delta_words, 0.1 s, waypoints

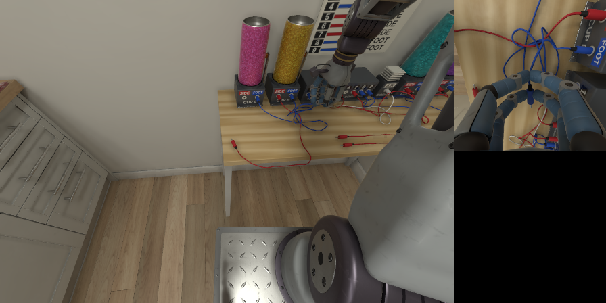R 338 406 509, -1 100 0, -20 0 98, 0, tips 19 -6 144, 18 5 144, -18 11 146, -18 -11 146. Base. Head 0 55. Camera 493, 0 82 58, 100 0 0

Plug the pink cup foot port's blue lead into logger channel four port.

R right 49 down 9 away 12 ccw 33 tipright 1t500514493i500480488m500472485r500528485 B500500500 E500497
